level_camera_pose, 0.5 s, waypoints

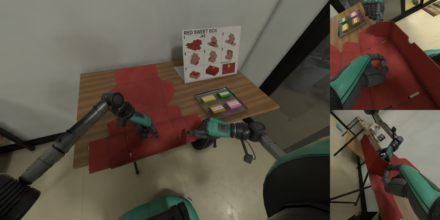R 175 517 289, -53 80 28, -83 -55 1, 0, tips 33 78 94, 29 108 122, 5 40 64, -10 38 59, -22 38 55. L -67 527 268, -5 95 -30, -94 -15 -30, 0, tips 33 -78 94, 29 -109 121, 5 -40 64, -10 -37 59, -22 -37 54. Base. Head -20 41. Camera 1245, 5 77 63, 100 -6 0
R544629322447580528417445501000t500500500i500500500m500500500r500500500l500500500 L483632317495595470406485470000t500500500i500500500m500500500r500500500l500500500 B500500500 E500500

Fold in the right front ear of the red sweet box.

R534626316454587518411454498000t500500501i500503498 L482635316490594468407480470000t500499501i495509503m500500501
